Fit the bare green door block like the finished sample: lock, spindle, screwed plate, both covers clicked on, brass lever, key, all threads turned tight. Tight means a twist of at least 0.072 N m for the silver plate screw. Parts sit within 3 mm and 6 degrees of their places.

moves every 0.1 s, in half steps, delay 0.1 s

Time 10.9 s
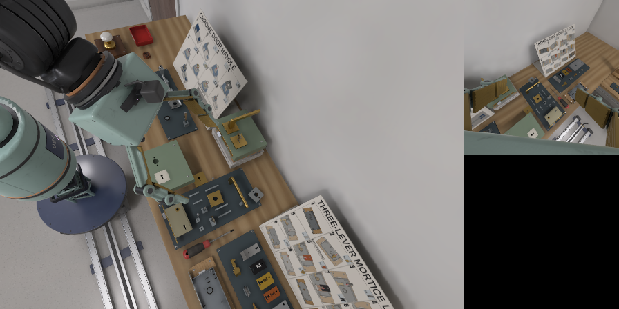C567 R492618289561578484468505405176e356473324

hold
R500498500
R500490500e500488500
R500476500e502476499
R500466500e502464499
R500458500e498460501
R500450500e492458502
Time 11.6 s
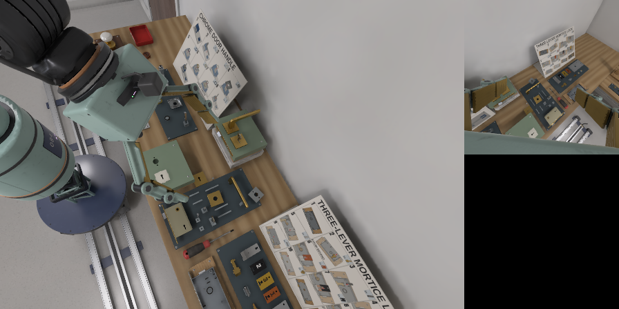C567 R492613289561578484468505405176e356468324

R498454501e494458501
R500456500e498458501
R502458499e500458500
R500458500e500458500
R500458500e500458500
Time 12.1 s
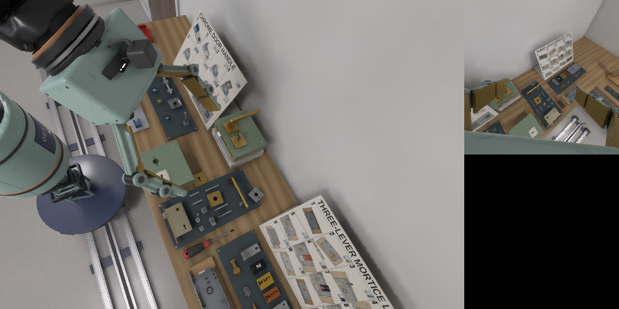C567 R492601289561578484468505405176e355457324

R500458500e500458500
R500458500e500458500
R500462500e502460499
R500462500e502460499
R500458500e500458500
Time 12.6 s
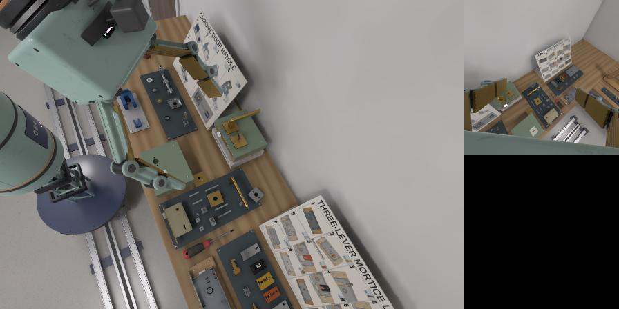C567 R492589289561578484468505405176e355445324

R500458500e502458499
R500458500e500458500
R502458499e500458500
R500458500e502460499
R501464502e504460498
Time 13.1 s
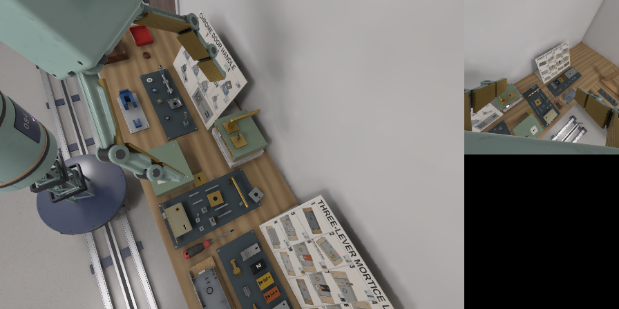C567 R492577289561578484468505405176e355434324

R500472500e510462497
R500482500e508472498
R500492500e504488498
hold
hold
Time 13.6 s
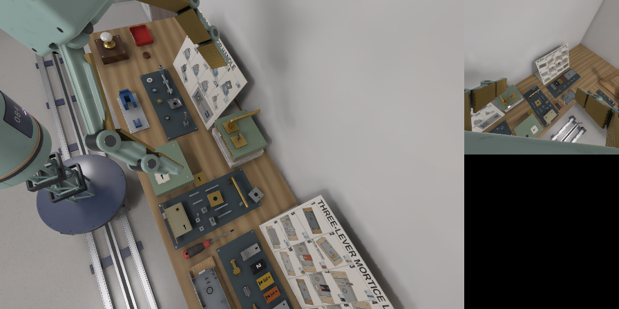C567 R492571289561578484468505405176e357425324

B500501500
B500508500
B500522500
B501536499
B501546499
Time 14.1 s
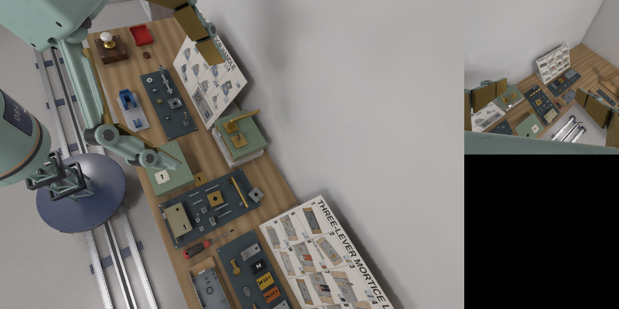C567 R491571292560578484468506405176e355426328

B500551499
B501550499
B501543499
B500531500
B500515500
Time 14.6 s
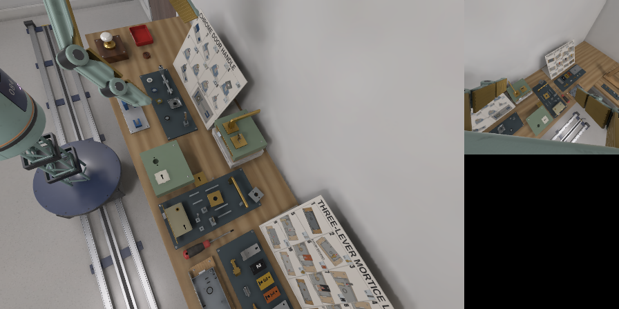C567 R479571316561578484468505405176e343425351

R503502501
hold
hold
hold
hold
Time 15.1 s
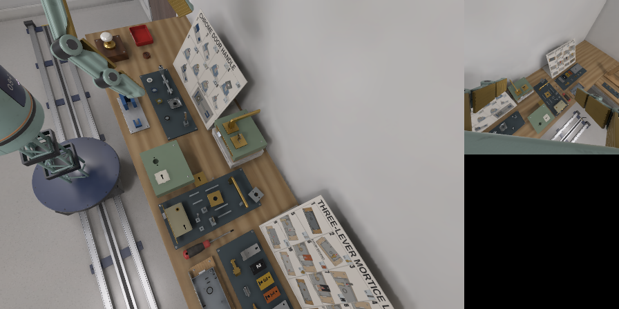C567 R477571318561578484468505405176e342426354

hold
hold
hold
hold
R498500496500502500460
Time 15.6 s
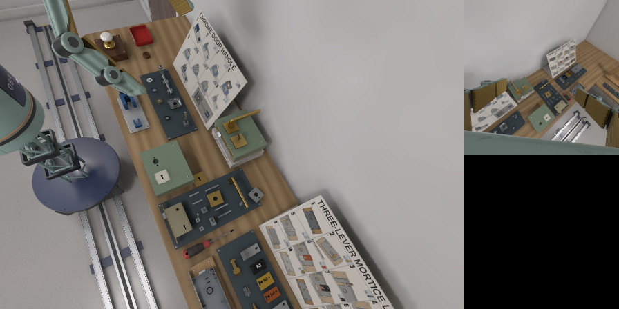C567 R477571318561578484468505405176e342425354

R496506479504508500460
R492518457510518502460
R490554440525538505460
R488586432540558509472
R489600429549574509500
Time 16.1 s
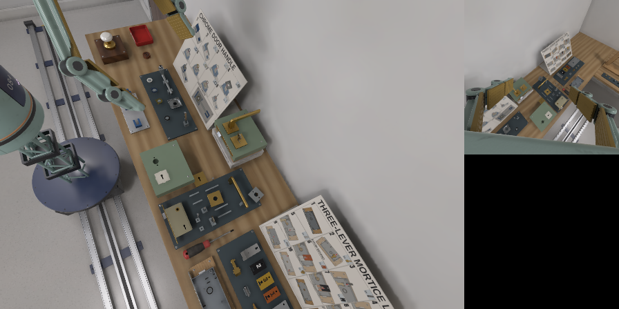C567 R475576311556581483453514413143e346427351

R484596434553584507500
R481590445555590506500
R480584452555592506500
R479580459553592507500
R481574467550590506500
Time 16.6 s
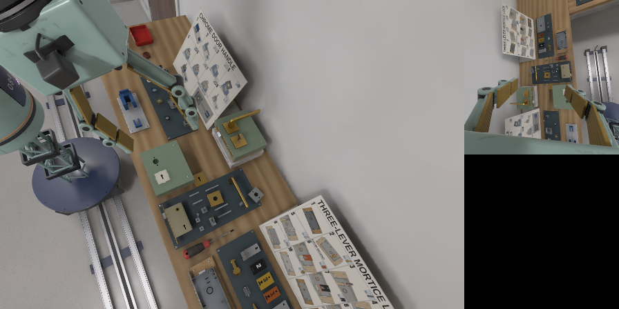C567 R472602294539591490408538488129e368436335

R484570472550590506500
R485568474551592508500
R486566478552592510500
R488564481550592510500
R489560483550592510500
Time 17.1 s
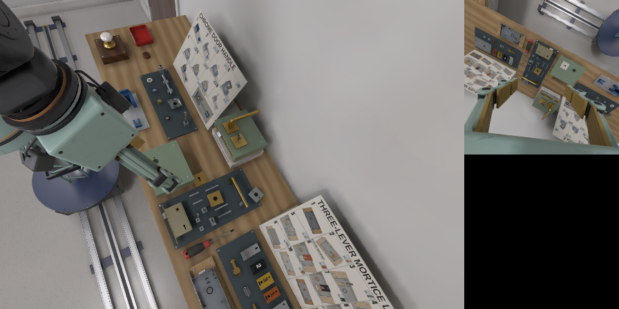C567 R467622287531595507439514578129e382446317

R491558487550590510500
R495558487551590512500
R497556486552590514500
R498556483555590515500
R500556482555588515500
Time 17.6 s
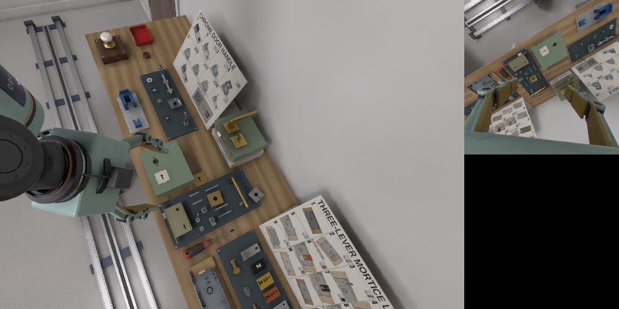C567 R465638283534591526523466591129e390460298

R502558481555588515500
R503558480556588517500
R504560478558586518500
R506562472558584518500
R506568468558584518500
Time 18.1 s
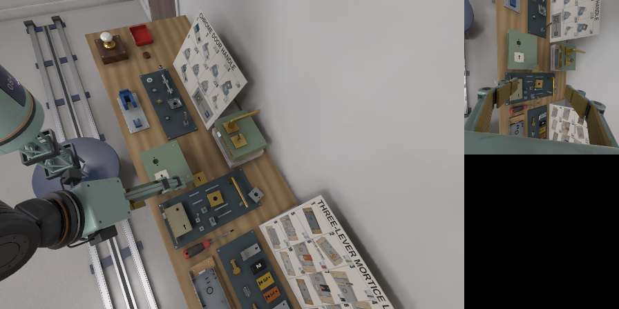C567 R466655277547580538582445514129e396477276

R506576468561584518500
R505588462563584517500
R505600457560580517500
R505610462549566513500
R508614467537550510500
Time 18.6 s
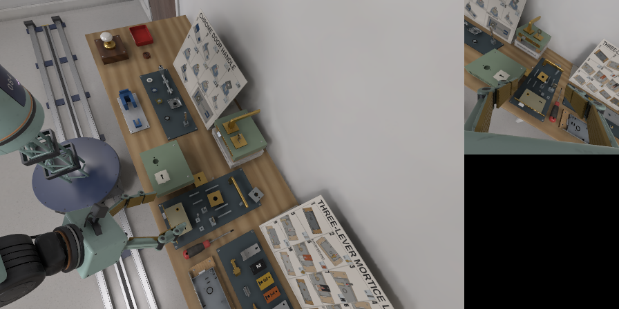C567 R468677267564567538565480426129e399504254

R511600481522530507500
R511578495508514503500
R508544503
hold
R498498501496500502500
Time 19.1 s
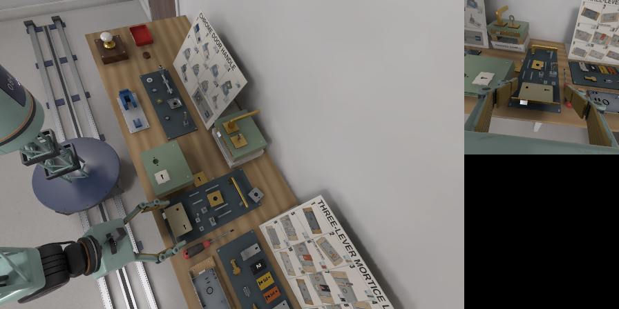C567 R471701263569563535544501410129e405530243

hold
hold
R501528515
R500554527
R502554521
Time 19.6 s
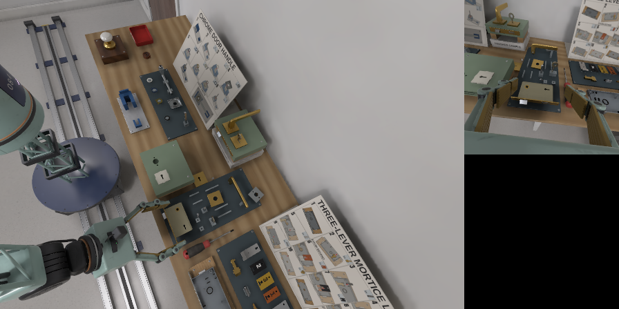C567 R470702264569564534544500410129e406530243

R503532510
R504520503
R505520502
R503512501
hold
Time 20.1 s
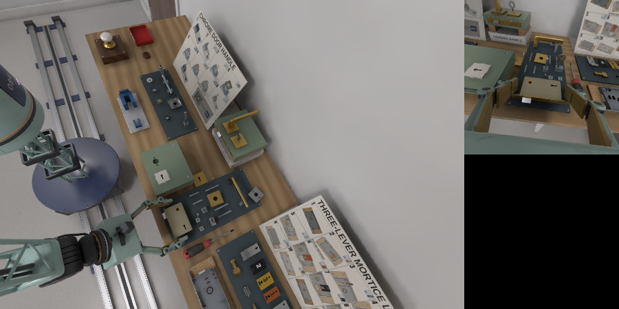C567 R471712267569564534544500410129e410540243

hold
R500500500500500500460
R500500500500500500460
R500500500500500500460
R500500500500500500460
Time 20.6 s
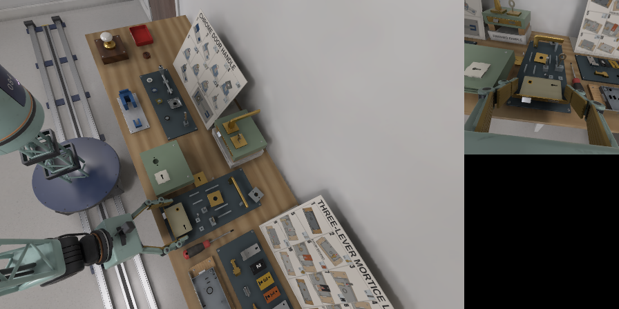C567 R471713267569564534544500410123e410541243

R500500500500500500460
R500500500500500500490
R500500500500500500490
R500500500500500500490
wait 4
R490488494
R473476487
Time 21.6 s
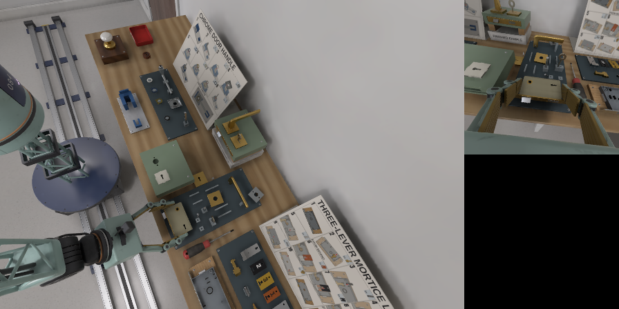C567 R471713267569564534544500410109e410541243

R441478472
R416488467
R408496495
R413498535
R431500571
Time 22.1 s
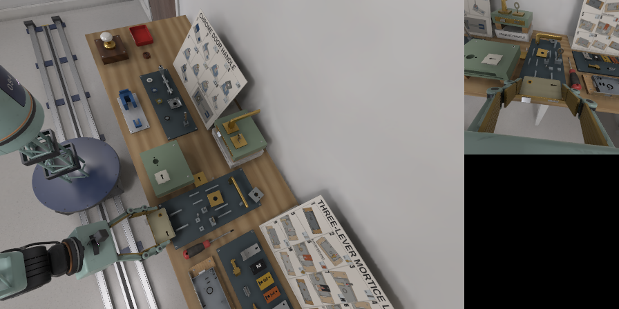C567 R455709262569564534544500410109e396537234

R444500593
R451500603
R454500604
R453498602
R459498595
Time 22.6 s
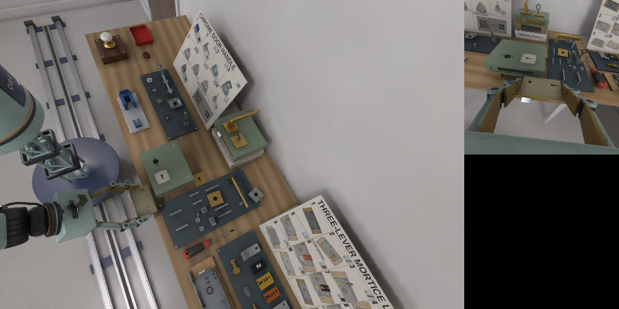C567 R438709286569565531542498409109e398540233

R473500574
R489500553
R498500528
R500498509
hold
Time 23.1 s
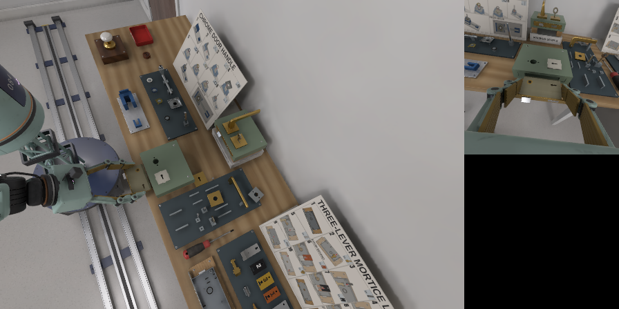C567 R432709303569564533543500410109e404548235

hold
R504498500
R509498504
R515498508
R518498509
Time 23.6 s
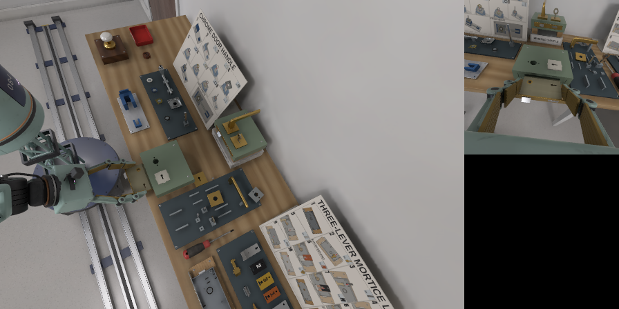C567 R433709304569564534544500410109e405547236

R518500509
R517498507
R510498506
hold
hold
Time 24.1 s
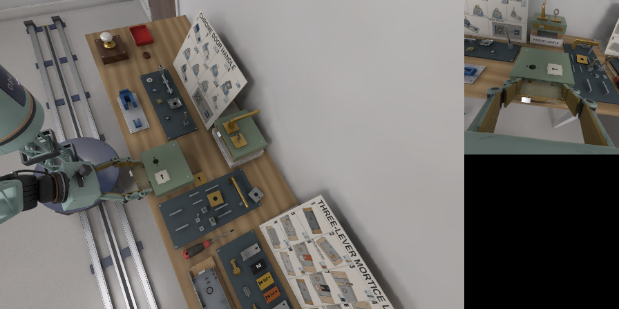C567 R438709306568564534544500410109e410546241

hold
R500500500500500500510
hold
hold
hold
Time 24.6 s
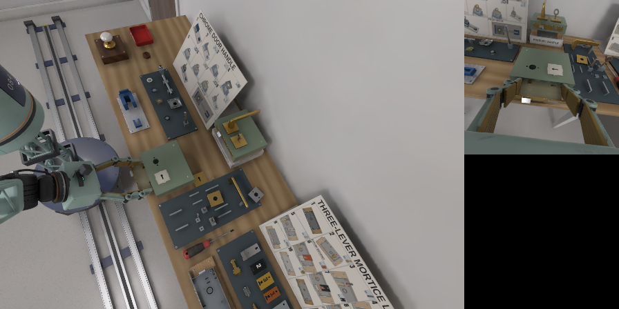C567 R438709306569564534544500410114e410547241

R497498499
R487488493
R473478487
R461480481
R458492479
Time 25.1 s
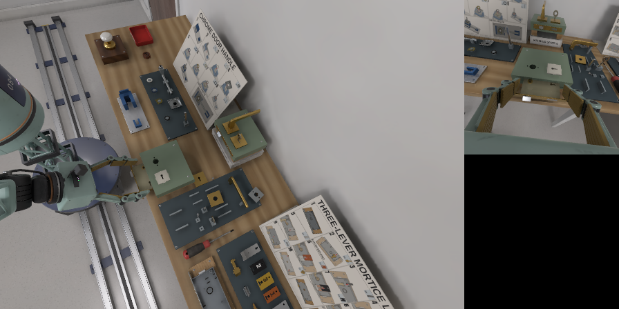C567 R435706305569564533544500410119e406544238

R463516481
R472536485
R482542491
R491534496
R510520506
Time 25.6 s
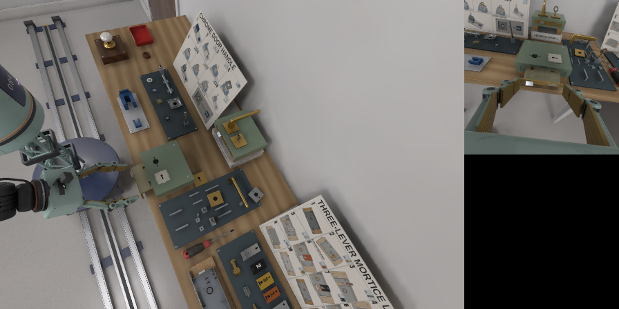C567 R426711300569564534544500410119e395551229

R528506515
R539500519
R541500519
R542504521
R538502517
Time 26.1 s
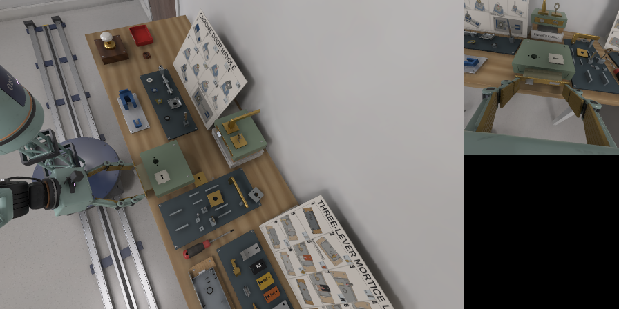C567 R432714303569564534544500410119e404553234

R527498513
R519500511
R510500506
hold
hold
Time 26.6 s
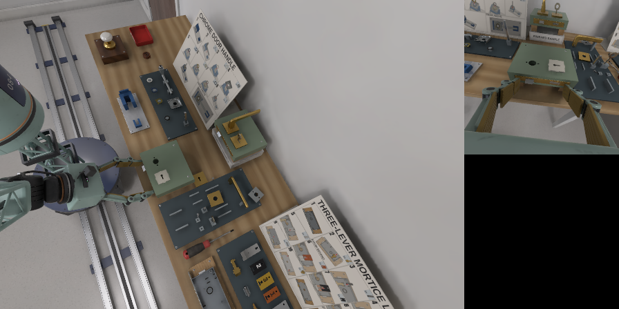C567 R438714306569565533544500410119e412552241

R483484484500500500490
R471466465500500500490
R496444444502500499460
R541430434502498499460
R572432434500498500460
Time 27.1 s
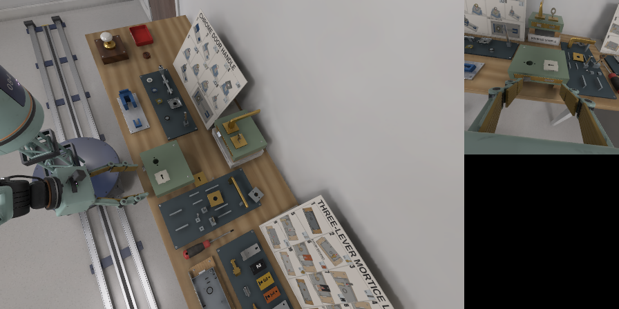C567 R436707299569564533543500410099e404543237

R587440438498500501460
R602454444500500500460
R606462448500502500474
R610474451
R614486455
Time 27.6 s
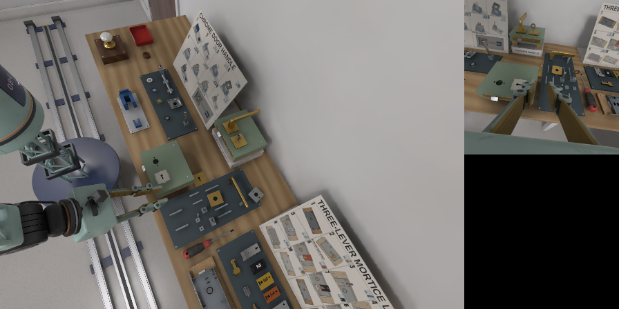C567 R460692283568565535545502411030e406519250

R615508462
R610526473
R585544490
R555550503
R525534505
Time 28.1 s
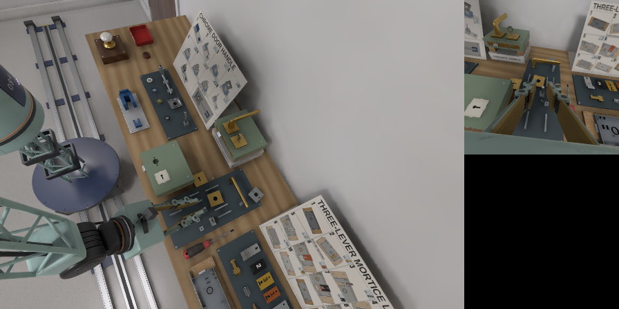C567 R489695274567565536546502411030e418524258

hold
hold
hold
hold
hold
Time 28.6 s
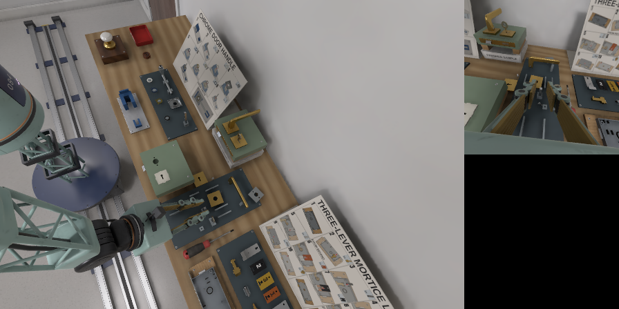C567 R493699275569564534544501410030e421528259

R506516504
R515532508
R518538509
R515530508
R509516504
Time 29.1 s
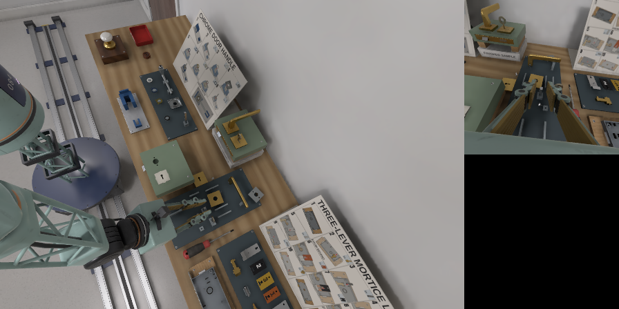C567 R495705276569564534544501410030e424534259

hold
hold
R500500500500500500470
R500502500
hold
